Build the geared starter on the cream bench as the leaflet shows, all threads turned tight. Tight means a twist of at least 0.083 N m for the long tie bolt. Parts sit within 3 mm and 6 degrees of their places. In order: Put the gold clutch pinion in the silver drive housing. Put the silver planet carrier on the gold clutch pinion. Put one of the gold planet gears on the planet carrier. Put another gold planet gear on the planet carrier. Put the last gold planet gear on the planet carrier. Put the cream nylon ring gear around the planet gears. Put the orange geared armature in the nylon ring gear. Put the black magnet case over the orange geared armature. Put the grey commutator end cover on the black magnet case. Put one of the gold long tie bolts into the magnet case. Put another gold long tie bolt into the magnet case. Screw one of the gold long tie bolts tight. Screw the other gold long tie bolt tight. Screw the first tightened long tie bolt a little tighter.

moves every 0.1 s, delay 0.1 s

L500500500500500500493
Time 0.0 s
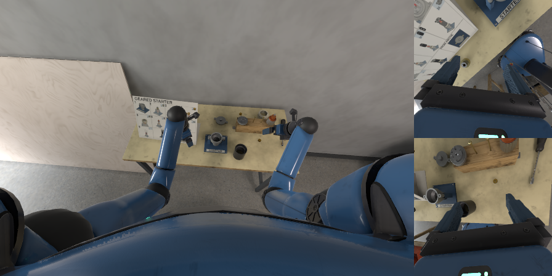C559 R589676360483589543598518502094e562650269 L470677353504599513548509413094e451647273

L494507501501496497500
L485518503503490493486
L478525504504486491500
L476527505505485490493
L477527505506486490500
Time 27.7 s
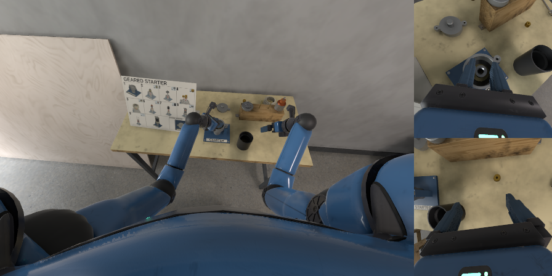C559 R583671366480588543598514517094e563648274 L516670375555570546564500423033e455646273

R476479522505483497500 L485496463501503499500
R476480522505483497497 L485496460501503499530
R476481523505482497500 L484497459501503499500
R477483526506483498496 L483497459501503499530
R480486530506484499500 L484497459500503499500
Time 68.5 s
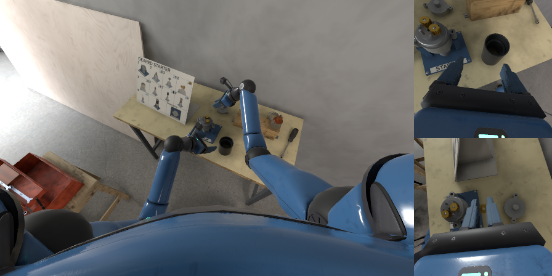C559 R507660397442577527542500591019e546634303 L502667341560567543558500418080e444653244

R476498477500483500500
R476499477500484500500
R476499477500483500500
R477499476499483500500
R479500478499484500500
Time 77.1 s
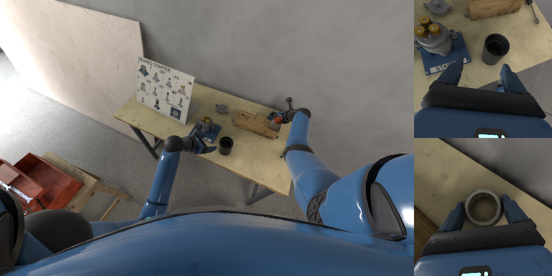C559 R608692406479577561595500532079e582628302 L502667341560567543558500418080e444653243

R493463508
R487456515500499500500
R484454518
R482458517500498500500
R477464512
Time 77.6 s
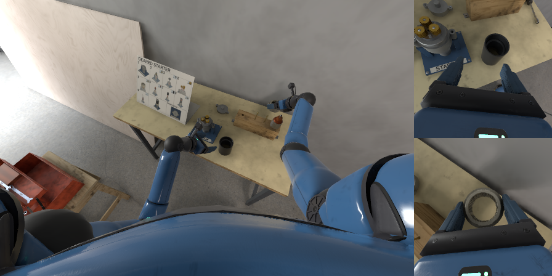C559 R601670413479577561594499534079e579626306 L502667341560567543558500418080e444653244

R472470506500498500500
R466479498500498500500
R461485493500497501500
R455492488500496501500
R452497484500495500500
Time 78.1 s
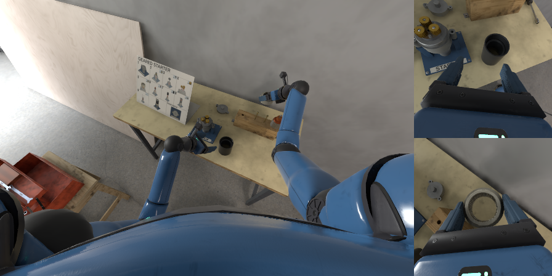C559 R581659412476577559592500538079e570631303 L502667341560567543558500418080e444653244

R450500482500495500500
R450499482500495500500
R450500482500495500500
R450500482500495501500
R450500482500494501500
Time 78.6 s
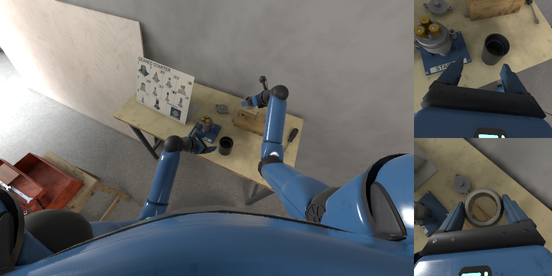C559 R553659402470577557588500547079e558640294 L502667341560567543558500418080e444653244

R450499482500494500500
R450499482500494500500
R450500482500493500500
R450500482500493500500
R450500482500493501500
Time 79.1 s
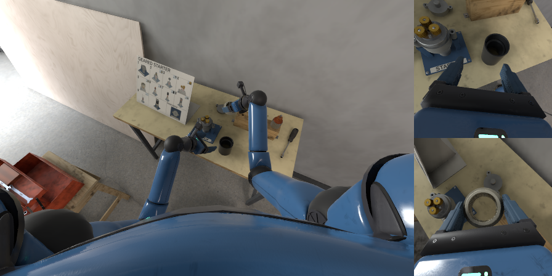C559 R525659392464577553582499557079e549644287 L502667341560567543558500418080e444653244

R450500482500493501500
R450499482500493500500
R450499482500493500500
R453500482500494500500
R472506489500496500500
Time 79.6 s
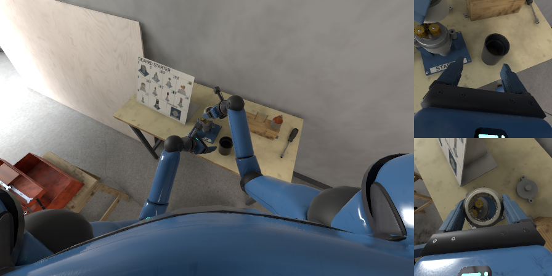C559 R497659382458577548574499567079e541645283 L502667341560567543558500418080e444653244

R492510497
R500507500
hold
hold
hold
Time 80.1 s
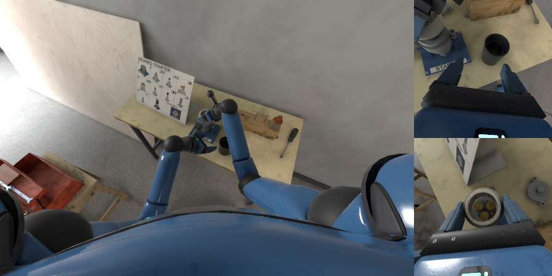C559 R495662381457577547573499568079e541646282 L502667341560567543558500418080e444653243

hold
R500502500
R501504500
R501505500
R500505500
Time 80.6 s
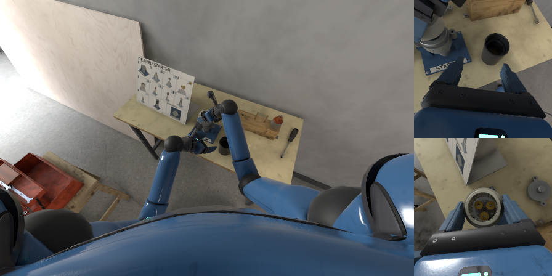C559 R495664381457577547573499568079e541646281 L502667341560567543558500418080e444653244

R500504499
R500504499
R500504500
R500505500
R500505500
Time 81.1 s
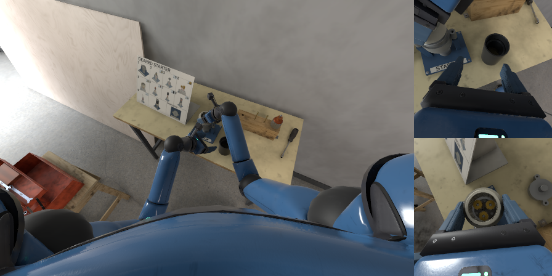C559 R495666381457577547573499568079e541646280 L502667341560567543558500418080e444653244

R500505499
R500504499
R500504500
R501504500
R501505500
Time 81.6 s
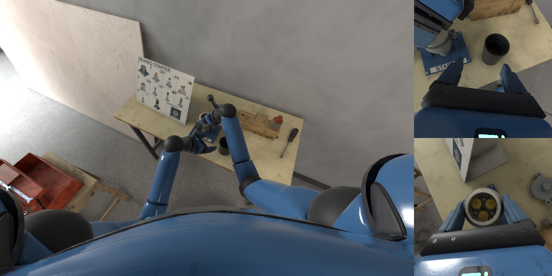C559 R495669381457577547573499568079e541647280 L502667341560567543558500418080e444653244

R500505500
R500504500
hold
hold
R500503500
R500501500500500500515
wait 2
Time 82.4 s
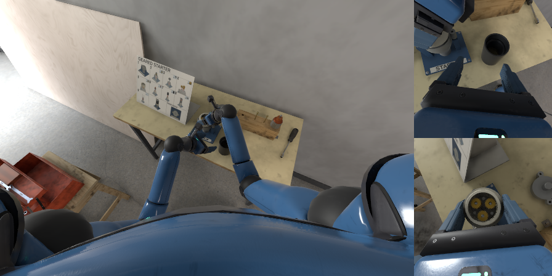C559 R495670381456577547573500568079e542647280 L502667341560567543558500418080e444653244

hold
hold
hold
hold
hold
R500483500
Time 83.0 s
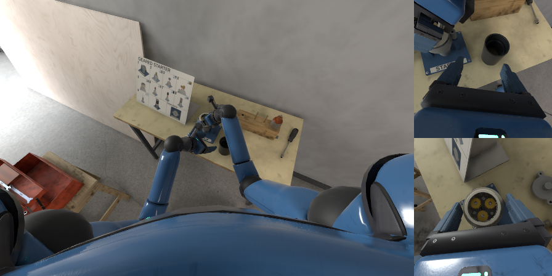C559 R495669381456577547573500568094e542647279 L502667341560567543558500418080e444653244

R503469500
R520473498499503499500
R538485497499505499500
R547490496499506500500
R549491496499507500496
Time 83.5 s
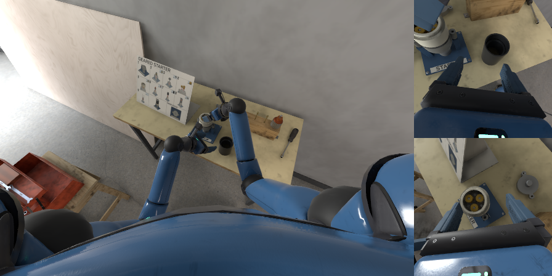C559 R509659380460577549578500563094e545647280 L502667341561567543558500418080e444653244

R550491496499507499500
R550491496499507499494
R550492496499507499500
R550492496498507499500
R550491496498508499500
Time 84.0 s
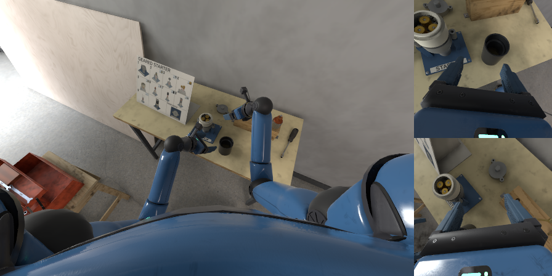C559 R540653378469579553586501551088e552648278 L502667341560567543558500418080e444653244

R550491496499508499495
R549492496499508499500
R548492496499508499500
R548492496499508499500
R549492496499509499495
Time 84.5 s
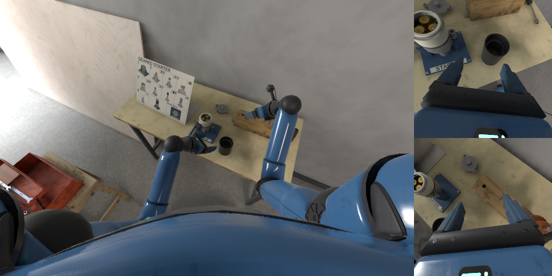C559 R565649375477580555592500538083e560647279 L502667341560567543558500418080e444653244

R550492496498509499500
R550492496498508499500
R549491496499508499500
R545492496499507499500
R528495498499504499500
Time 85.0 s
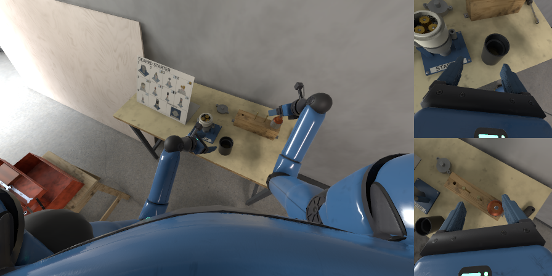C559 R592645373486582556597500524078e570644283 L502667341560567543558500418080e444653244

R509498499500502500497
R499499500500500500497
R498500500
hold
R500500500500500500497
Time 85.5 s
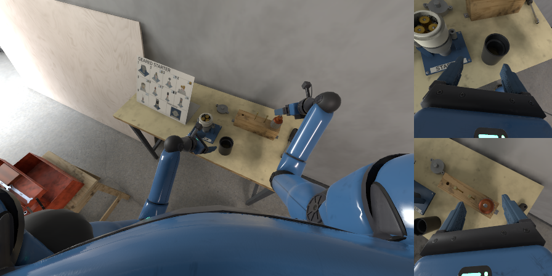C559 R594644373487582556597500523075e571643284 L502667341560567543558500418080e444653244

hold
hold
hold
R500513501
R500526502
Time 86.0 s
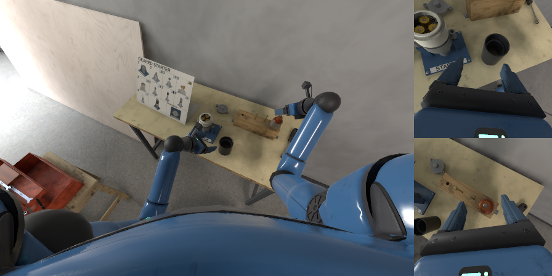C559 R595647373487582556597500523075e570644283 L502667341560567543558500418080e444653244

R500530502
R500530502
R500529502
R500527501
R500521501
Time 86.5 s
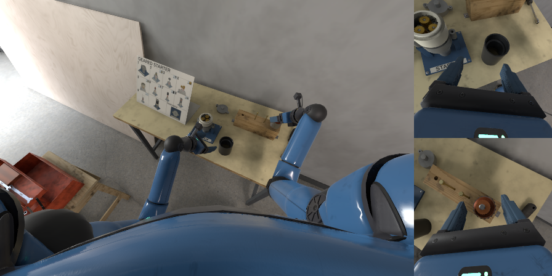C559 R594663374487582556597500523075e567647277 L502667341560567543558500418080e444653244

R500515500
R500508500
R500502500
hold
R500499499500501500460
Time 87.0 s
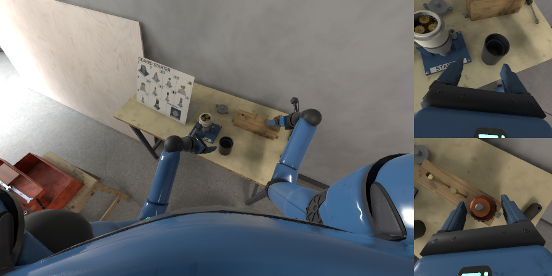C559 R594667375487582556597500523075e566647276 L502667341560567543558500418080e444653244

R500499499500501500460
R500499500500500500460
hold
R500500500500500500460
R500500500500500500460
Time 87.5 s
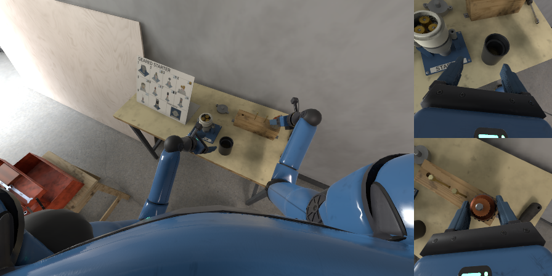C559 R595667374488582556598500522052e566647276 L502667341560567543558500418080e444653244

R499500500500500500490
R499500500500500500490
R500500500500500500490
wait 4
R499487500
R499474500
R500465501
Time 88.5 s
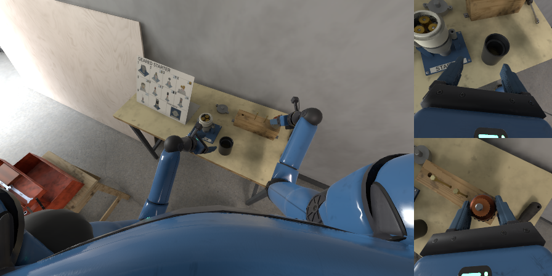C559 R594663374487583555598500522052e567646277 L502667341560567543558500418080e444653243

R497463498501499500500
R481464494501497500500
R463468490501495500500
R455471488501494500500
R453472489501493500500
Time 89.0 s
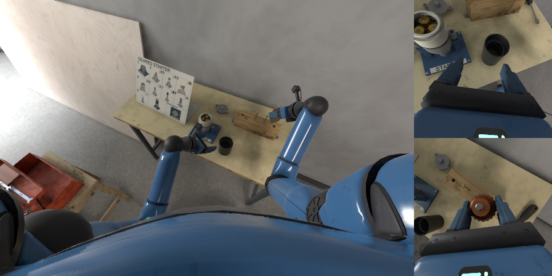C559 R581646371484582555596500528052e565646280 L502667341560567543558500418080e444653243

R453476491501493500500
R453480494500493500500
R451485498500491500500
R449490502501490500500
R448496505501491501500
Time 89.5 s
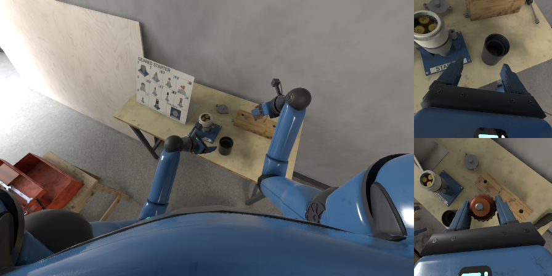C559 R554638369476582551590500543052e557646283 L502667341560567543558500418080e444653243

R448500507500491501500
R448502509500491500500
R448502510501491500500
R448502509501492500500
R448502509501492500500
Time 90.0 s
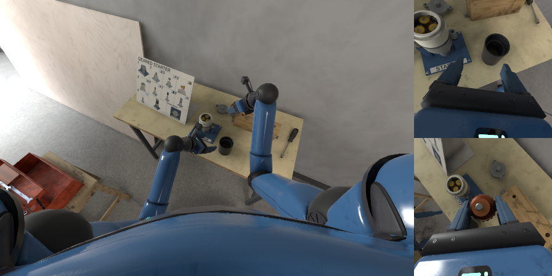C559 R522641375467583546581500558052e548644286 L502667341560567543558500418080e444653243

R448503510501492501500
R448503510500493501500
R449502509500494500500
R452502509501494500500
R471504505
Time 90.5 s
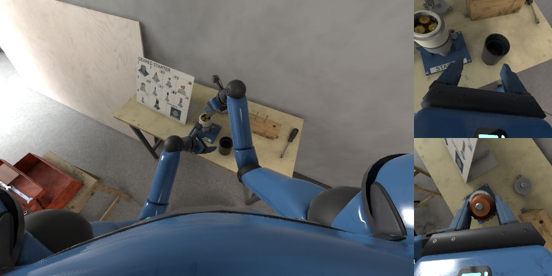C559 R495645381462583542573500568052e538640292 L502667341560567543558500418080e444653243

R491505501
R501503499
hold
hold
hold
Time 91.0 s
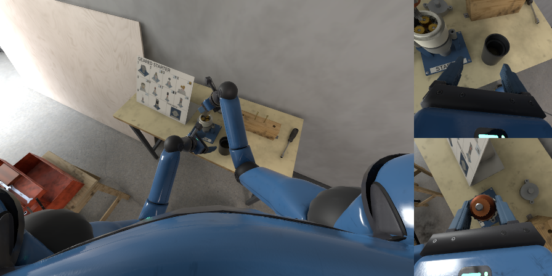C559 R495647381462582542573500568052e537641291 L502667341560567543558500418080e444653243

hold
hold
R500496498
hold
hold
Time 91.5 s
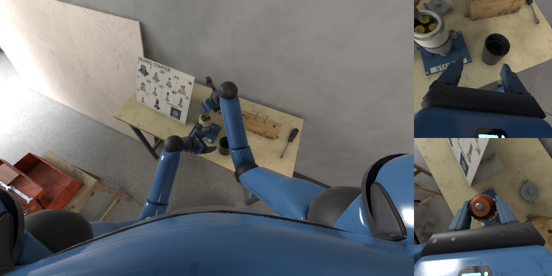C559 R495646381462582542573500568052e537640291 L502667341560567543558500418080e444653243

hold
hold
R500499499
R500501499
R501502499
R501502499
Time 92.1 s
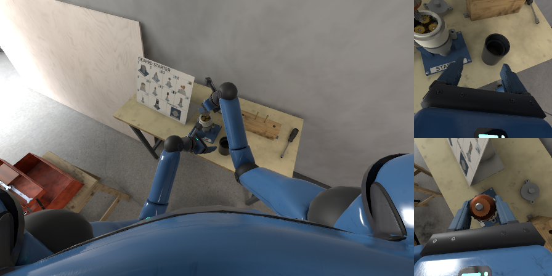C559 R495648381462582542573500568052e537641291 L502667341560567543558500418080e444653243

R500502498
R500502498
R500502499
R501503499
R501503498
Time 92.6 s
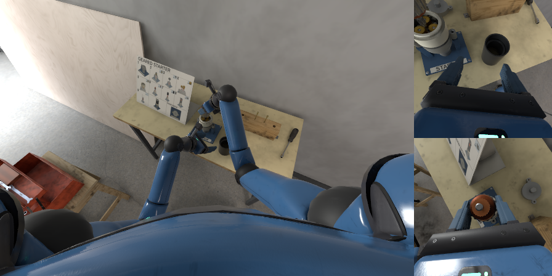C559 R495651381462582542573500568052e538642289 L502667341560567543558500418080e444653243

R500502498
R500502499
R500502499
R500503499
R500502499
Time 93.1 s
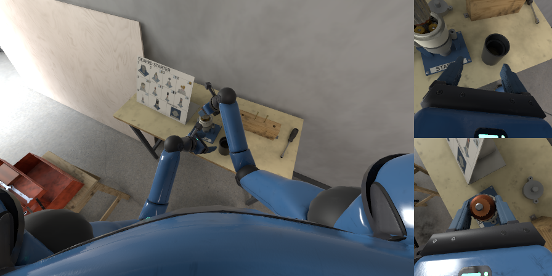C559 R495654381462583542574500568052e538642288 L502667341560567543558500418080e444653243

R500503499
R500502499
hold
hold
hold
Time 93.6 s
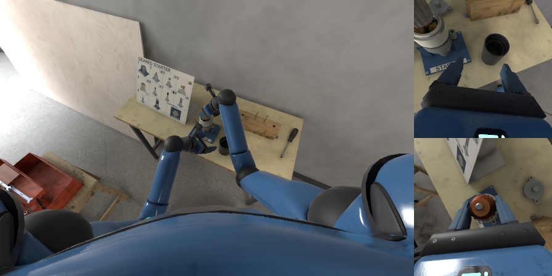C559 R495655381462582542574499568052e538643288 L502667341560567543558500418080e444653244

R500500499
R499501499499500500514
R499500499
hold
hold
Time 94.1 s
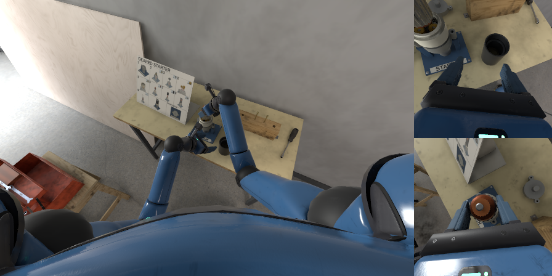C559 R495655381462582542574500568066e538643288 L502667341560567543558500418080e444653244

hold
hold
hold
hold
R501500500
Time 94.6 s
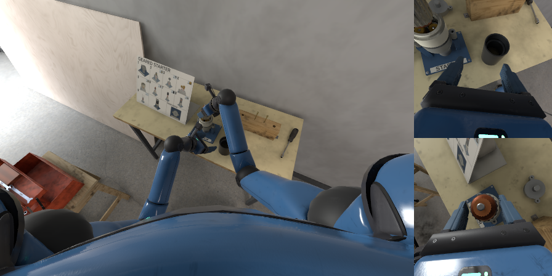C559 R495655381462582542574500568066e538643288 L502667341560567543558500418080e444653244

hold
R501500500
hold
R500500500
hold
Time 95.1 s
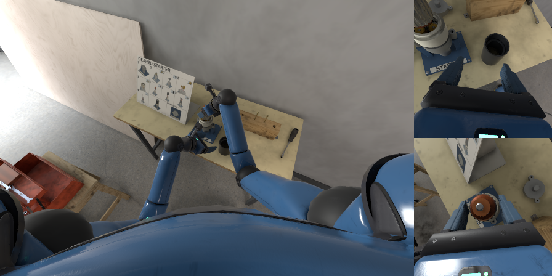C559 R495655381462582542574500568066e538643288 L502667341560567543558500418080e444653244

hold
hold
hold
hold
R505486495
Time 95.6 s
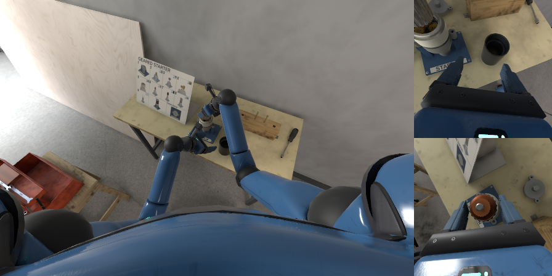C559 R495655381462582542574500568066e538643288 L502667341560567543558500418080e444653244

R510473489
R511469487
R513471490 L504500500500500501507
R522477502500503500500 L522501504498502503500
R531484515500506500504 L541502508496505506514
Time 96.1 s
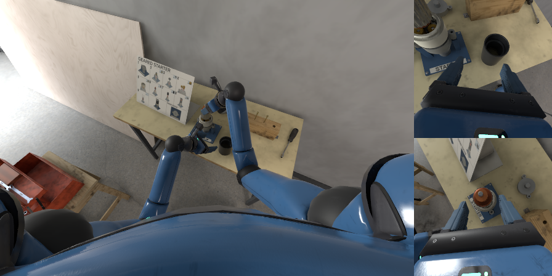C559 R503640377462582543575499566066e540641291 L506667342560569541557500418087e446653247

R538488522500507500500 L550502510495505507500
R543490525500508500507 L548502510495504507500
R544491525500508500500 L529501505
R543490524500507500503 L509499500500501501500
R541490522500507500500
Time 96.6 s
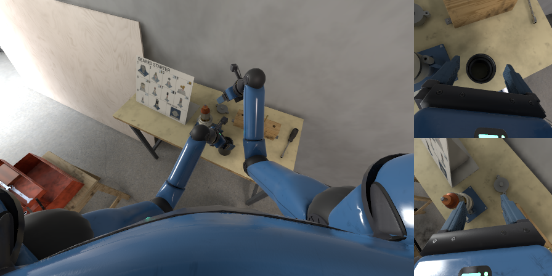C559 R528634391469582548584500554076e547636300 L525668345555577533551500414094e455650260

R540491522501507500504
R541492523501507500500
R539493522500506500500
R524496513500504500500
R508498503
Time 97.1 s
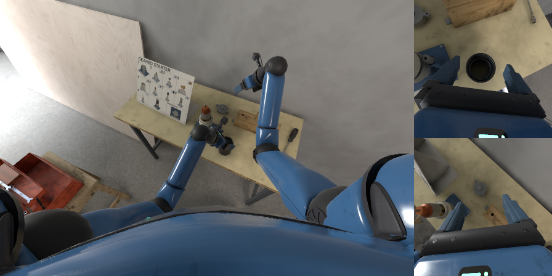C559 R546631401474582551589501545080e555630307 L524668345555577533551500414094e454650260

hold
hold
hold
hold
R500501501 L501501501
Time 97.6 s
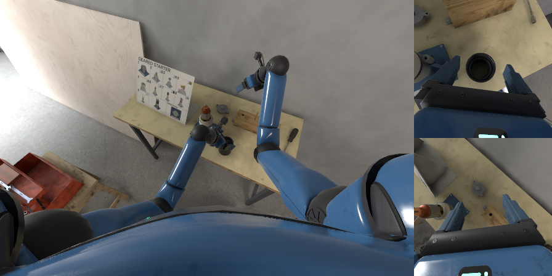C559 R546631401474582551589500545080e556631307 L525668345555576533551500414094e455650260

hold
hold
R499499499
hold
hold
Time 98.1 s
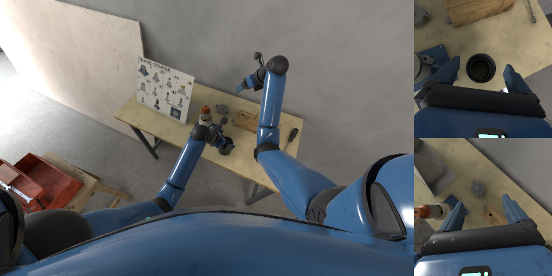C559 R546631401474582551589500545080e556631307 L525668345555576533551500414094e455650260

L502516502
L504531503
L503530502
L501520501500500500500
L500510500
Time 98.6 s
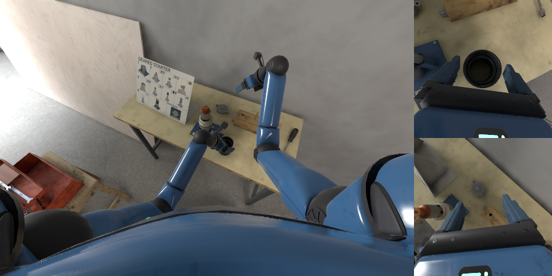C559 R546631401474582551589500545080e556631307 L526680346555577533551500414094e454650259

L500503500
hold
L500499500500500500460
L500499500500500500460
L500499500500500500460
L500500500500500500460
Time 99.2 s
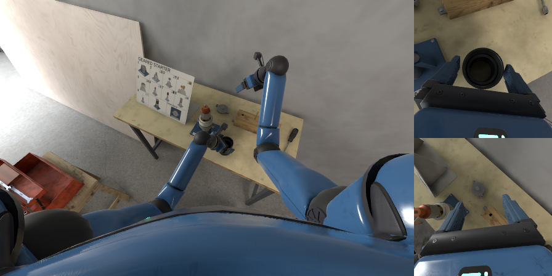C559 R546631401474582551589500545080e556631307 L526681347555577533551500414077e454650259

L500500500500500500460
L500500500500500500490
L500500500500500500490
L500500500500500500490
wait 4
L500488500
L499475501
L496458508501499499500
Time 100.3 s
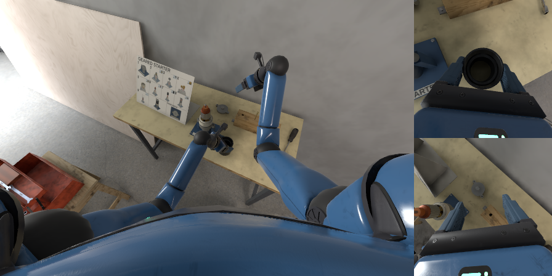C559 R546631401474582551589500545080e556631307 L526679346555577532551500414076e455650260

L490447512501498499500
L488442514501497499500
L488444515501497499500
L489446515501497499500
L488446515501497499500
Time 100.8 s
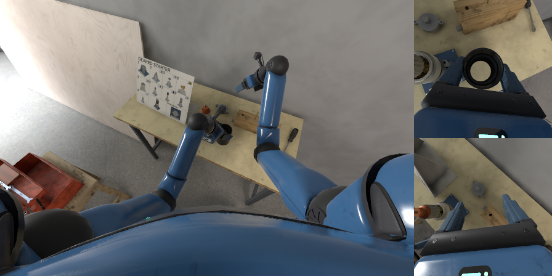C559 R546631401474582551589500545080e556631307 L520653353553578534555499416076e459646272

L488445515501497499500
L487446516502497499500
L485451518502497499500
L482458521501497499500
L479467525501496499500
